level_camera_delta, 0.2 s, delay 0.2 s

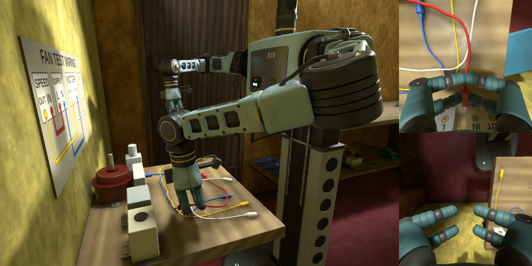R -116 201 990, 6 100 2, 33 0 -95, 22, tips 19 -19 109, 19 19 109, -19 19 109, -19 -19 109. L -29 337 478, 10 99 3, 27 0 -96, 0, tips 19 5 109, 19 -6 109, -19 -11 107, -19 11 107. Base. Camera 376, -1 27 96, 100 2 0

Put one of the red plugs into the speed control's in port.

R500500500500500500501t500500501i500500500m500500500r500500500 L472521472499494500500t500487488i500518482m500516487r500485486 B500500500
